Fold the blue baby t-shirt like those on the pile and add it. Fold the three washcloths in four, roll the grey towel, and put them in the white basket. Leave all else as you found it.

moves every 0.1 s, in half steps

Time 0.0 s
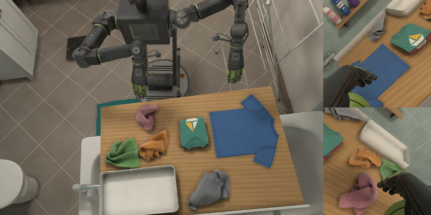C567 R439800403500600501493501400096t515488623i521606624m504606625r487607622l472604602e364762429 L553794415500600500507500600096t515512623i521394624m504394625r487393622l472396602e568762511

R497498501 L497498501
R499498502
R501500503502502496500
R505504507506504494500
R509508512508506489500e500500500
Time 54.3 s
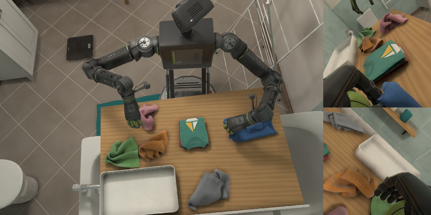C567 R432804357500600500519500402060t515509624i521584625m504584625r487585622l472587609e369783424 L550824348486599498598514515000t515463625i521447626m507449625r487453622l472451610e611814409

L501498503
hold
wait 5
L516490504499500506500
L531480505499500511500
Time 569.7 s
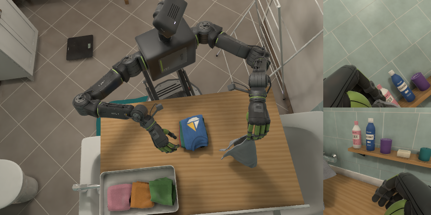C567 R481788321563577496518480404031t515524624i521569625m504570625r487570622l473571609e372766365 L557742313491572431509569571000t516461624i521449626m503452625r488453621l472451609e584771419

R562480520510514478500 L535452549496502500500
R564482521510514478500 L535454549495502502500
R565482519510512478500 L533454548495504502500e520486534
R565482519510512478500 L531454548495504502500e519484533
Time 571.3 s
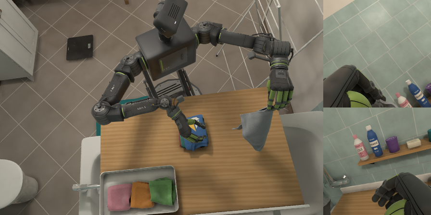C567 R512780329585552491493494400031t515524624i521569625m504570625r487570622l473571609e397763351 L572721334487566426511575565000t516461624i521448626m503452625r488453621l472451609e591765432

R496498503
hold
L498498504
hold
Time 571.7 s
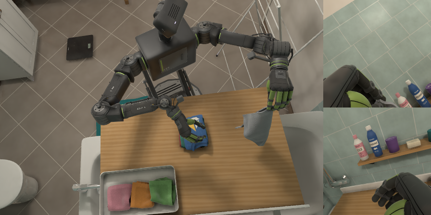C567 R512780329585552491493494400031t515524624i521569625m504570625r487570622l473571609e397763351 L572721334487566426511575565000t516461624i521448626m503452625r488453621l472451609e591765432

hold
hold
hold
hold
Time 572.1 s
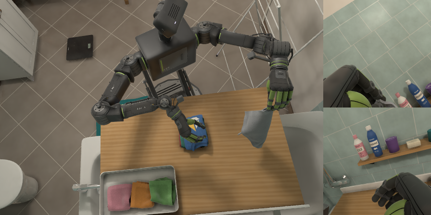C567 R512780329585552491493494400031t515524624i521569625m504570625r487570622l473571609e397763351 L572721334487566426511575565000t516461624i521448626m503452625r488453621l472451609e591765432

hold
hold
hold
hold
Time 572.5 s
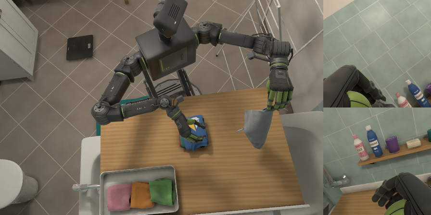C567 R512780329585552491493494400031t515524624i521569625m504570625r487570622l473571609e397763351 L572721334487566426511575565000t516461624i521448626m503452625r488453621l472451609e591765432

hold
hold
hold
hold
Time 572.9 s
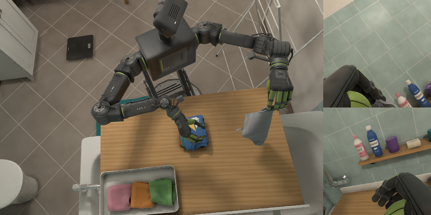C567 R512780329585552491493494400031t515524624i521569625m504570625r487570622l473571609e397763351 L572721334487566426511575565000t516461624i521448626m503452625r488453621l472451609e591765432

hold
hold
hold
hold
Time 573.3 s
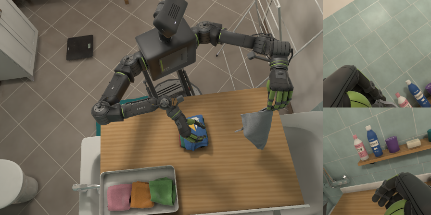C567 R512780329585552491493494400031t515524624i521569625m504570625r487570622l473571609e397763351 L572721334487566426511575565000t516461624i521448626m503452625r488453621l472451609e591765432

hold
hold
hold
hold
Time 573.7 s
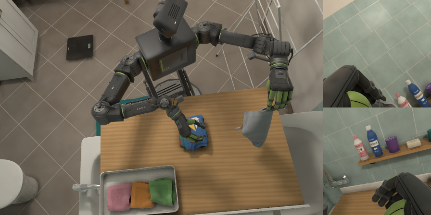C567 R512780329585552491493494400031t515524624i521569625m504570625r487570622l473571609e397763351 L572721334487566426511575565000t516461624i521448626m503452625r488453621l472451609e591765432

hold
hold
hold
hold
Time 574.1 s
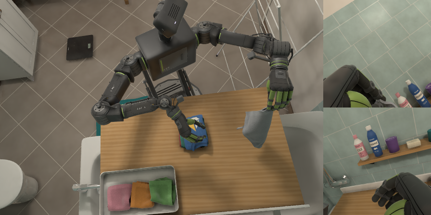C567 R512780329585552491493494400031t515524624i521569625m504570625r487570622l473571609e397763351 L572721334487566426511575565000t516461624i521448626m503452625r488453621l472451609e591765432

hold
hold
hold
hold
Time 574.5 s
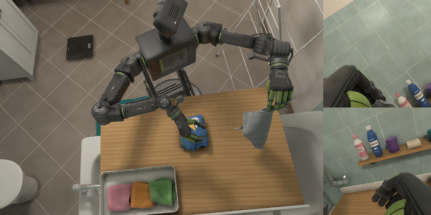C567 R512780329585552491493494400031t515524624i521569625m504570625r487570622l473571609e397763351 L572721334487566426511575565000t516461624i521448626m503452625r488453621l472451609e591765432

hold
hold
hold
hold
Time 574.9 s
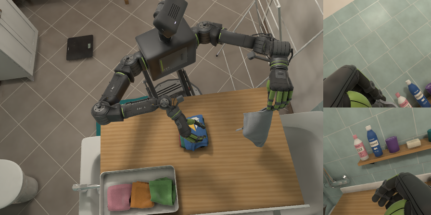C567 R512780329585552491493494400031t515524624i521569625m504570625r487570622l473571609e397763351 L572721334487566426511575565000t516461624i521448626m503452625r488453621l472451609e591765432

hold
hold
hold
hold
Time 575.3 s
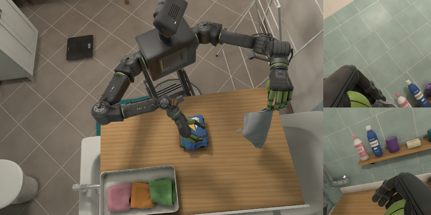C567 R512780329585552491493494400031t515524624i521569625m504570625r487570622l473571609e397763351 L572721334487566426511575565000t516461624i521448626m503452625r488453621l472451609e591765432

hold
hold
hold
hold
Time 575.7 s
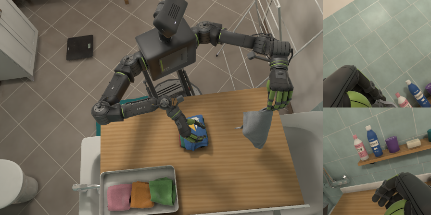C567 R512780329585552491493494400031t515524624i521569625m504570625r487570622l473571609e397763351 L572721334487566426511575565000t516461624i521448626m503452625r488453621l472451609e591765432

hold
hold
hold
hold
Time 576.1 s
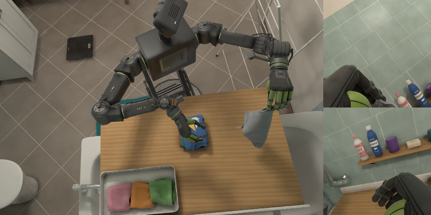C567 R512780329585552491493494400031t515524624i521569625m504570625r487570622l473571609e397763351 L572721334487566426511575565000t516461624i521448626m503452625r488453621l472451609e591765432

hold
hold
hold
hold
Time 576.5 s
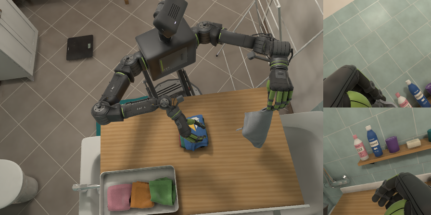C567 R512780329585552491493494400031t515524624i521569625m504570625r487570622l473571609e397763351 L572721334487566426511575565000t516461624i521448626m503452625r488453621l472451609e591765432

hold
hold
hold
hold
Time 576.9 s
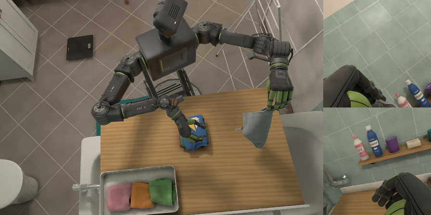C567 R512780329585552491493494400031t515524624i521569625m504570625r487570622l473571609e397763351 L572721334487566426511575565000t516461624i521448626m503452625r488453621l472451609e591765432

hold
hold
hold
hold
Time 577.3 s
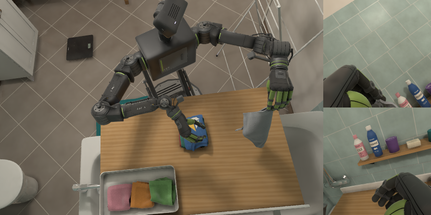C567 R512780329585552491493494400031t515524624i521569625m504570625r487570622l473571609e397763351 L572721334487566426511575565000t516461624i521448626m503452625r488453621l472451609e591765432

hold
hold
hold
hold
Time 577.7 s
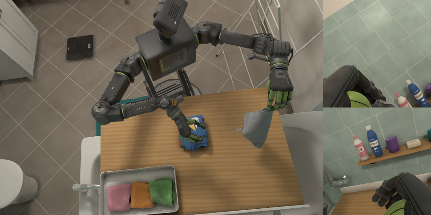C567 R512780329585552491493494400031t515524624i521569625m504570625r487570622l473571609e397763351 L572721334487566426511575565000t516461624i521448626m503452625r488453621l472451609e591765432

hold
hold
hold
hold
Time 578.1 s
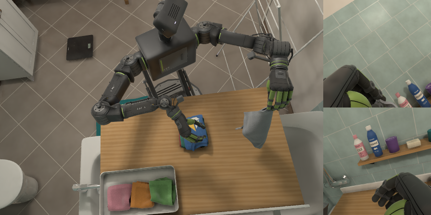C567 R512780329585552491493494400031t515524624i521569625m504570625r487570622l473571609e397763351 L572721334487566426511575565000t516461624i521448626m503452625r488453621l472451609e591765432

hold
hold
hold
hold
hold
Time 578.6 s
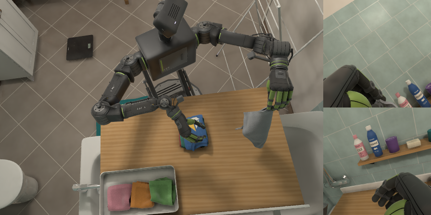C567 R512780329585552491493494400031t515524624i521569625m504570625r487570622l473571609e397763351 L572721334487566426511575565000t516461624i521448626m503452625r488453621l472451609e591765432

hold
hold
hold
hold
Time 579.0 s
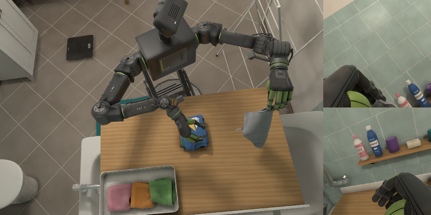C567 R512780329585552491493494400031t515524624i521569625m504570625r487570622l473571609e397763351 L572721334487566426511575565000t516461624i521448626m503452625r488453621l472451609e591765432

hold
hold
hold
R508494507496504498500t500497500i500503500m500503500r500503500l500504500 L500496500498492499500
R517490514493508496500 L501496498498486499500
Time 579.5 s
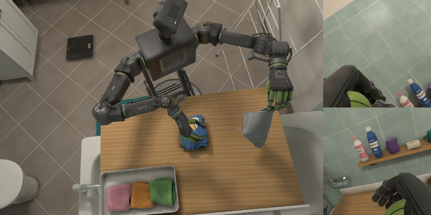C567 R512780329585552490492493401032t515523624i521570625m504570625r487571622l473572609e398763351 L572721334489566426509575565000t516461624i521448626m503452625r488453621l472451609e592765432

R521488516494508494500t500498500l500503500e536490492 L501496498500482500500
R521488516494508494500e533488493 L501496498500482500500
R519488515491510495500 L499494497500482500500
R519488515491510495500 L499494497500482500500
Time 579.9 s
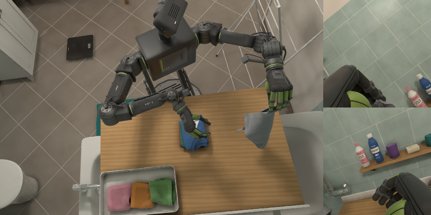C567 R518777332586548480484487402036t515521624i521572625m504573625r487573622l473575609e406760349 L573720333501566425499575566000t516461624i521448626m503452625r488453621l472451609e591763432

R521488516493508496500 L499494497500482500500
R521488516493508496500 L500496496501482498500
R519488515493508496500 L500496496501482498500
R519490515494508494500 L499494497500482500500
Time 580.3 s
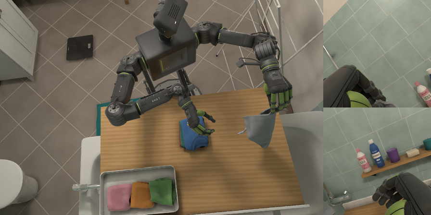C567 R523775335586544472478483404036t515521624i521572625m504573625r487573622l473575609e415759348 L575720332511566426490575566000t515461624i521448626m503452625r488453621l472451609e590761431

R519490515492508493500e544510494 L499494497498482499500
R519490515491510495500e547516493 L499494497498482499500
R519488515493510496500e548514496 L500496496500482500500
R521488516493508496500e547514498 L500496496500480500500
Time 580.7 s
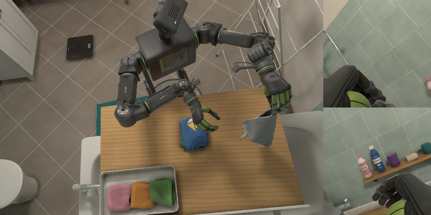C567 R527772338585539464470478407036t515521624i521572625m504573625r487573622l473575609e425761347 L576719330521566428481575563000t515461624i521448626m503452625r488453621l472451609e588759429

R521488516491508495500e546510500 L500494496500480500500
R518490517492508493500e545512501 L497496496500482500500
R519490515494508494500 L499494497500482500500
R519490515493508496500 L500494496501482498500
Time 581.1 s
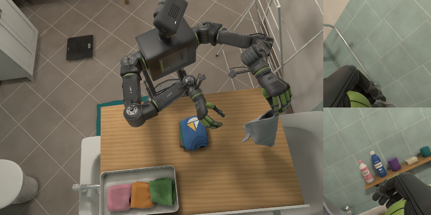C567 R532770340584534457464474410036t515521624i521572625m504573625r487573622l473575609e435763347 L577719329531566432472575560000t515461624i521448626m503452625r488453621l472451609e585756426

R519488515491510495500 L500496496501482498500e485482490
R517490514493508496500 L500496496500482500500
R510492510496504498500
hold
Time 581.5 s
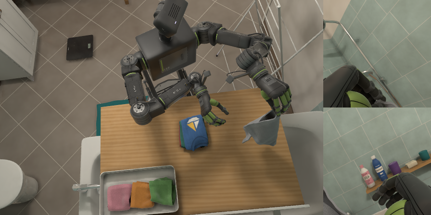C567 R536769342582530451459472413036t515521624i521572625m504573625r487573622l473575609e443762349 L577718329538566435467575557000t515461624i521448626m503452625r488453621l472451609e582753424

hold
hold
hold
hold
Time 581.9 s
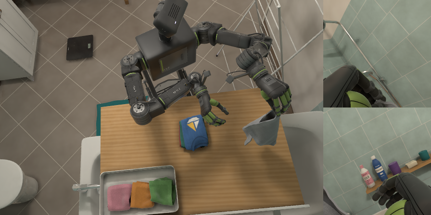C567 R536769342582530451459472413036t515521624i521572625m504573625r487573622l473575609e443762349 L577718329538566435467575557000t515461624i521448626m503452625r488453621l472451609e582753424

L495496502
hold
hold
hold
L496498503
